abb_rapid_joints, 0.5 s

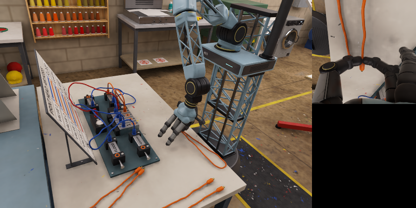R joints -3 56 37 115 106 -41 -96, 576 273 39, 8 -13 -99, 98 18 6, 0, tips 0 -16 158, 30 104 172, 0 5 161, -30 104 172. Torso joints 640. Base. Camera 1156 931 746, -46 -71 -54, -87 49 8
MoveAbsJ [-2.7,55.7,36.9,115.5,105.9,-40.6,-96.0], vmax, fine, tool0;
g_MoveTo 0.0;
Set_thumb [0.0,-16.2,158.1];
Set_index [30.3,104.2,171.7];
Set_middle [0.0,5.4,161.0];
Set_ring [-30.3,104.2,171.7];
Set_torso [639.9];
Set_base [0.0,0.0,0.0];

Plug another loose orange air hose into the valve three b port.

MoveAbsJ [-1.0,51.7,38.4,116.7,109.2,-41.6,-92.9], vmax, fine, tool0;
Set_thumb [0.0,-10.7,155.2];
Set_index [30.3,101.7,172.5];
Set_middle [0.0,-4.2,155.1];
Set_ring [-30.3,101.6,172.5];
